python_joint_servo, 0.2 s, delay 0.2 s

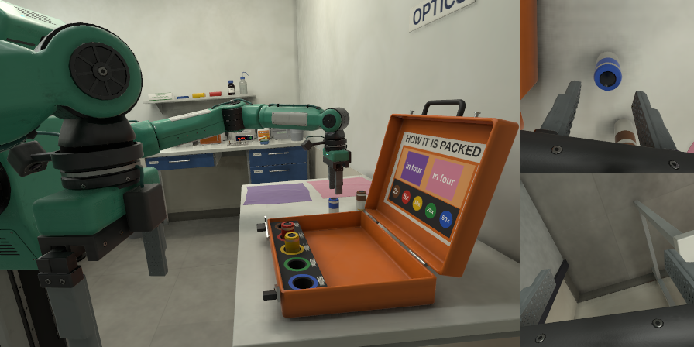R joints 116 70 -99 122 -74 98 -127, 451 -341 185, 0 0 -100, 0 100 0, 110. L joints 101 37 -105 67 102 -85 39, 734 309 97, 0 0 -100, -17 99 0, 52. Torso joints 512. Base. Camera 622 -571 360, -13 96 -23, 99 12 -7
right.servo_j([2.017, 1.226, -1.721, 2.137, -1.299, 1.716, -2.221])
right.gripper.move(0.110)
left.servo_j([1.768, 0.638, -1.838, 1.176, 1.774, -1.490, 0.676])
left.gripper.move(0.052)
torso.move(0.512)
base.move(0.000, 0.000, 0.000)

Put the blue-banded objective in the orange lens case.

left.servo_j([1.705, 0.651, -1.837, 1.203, 1.738, -1.430, 0.694])
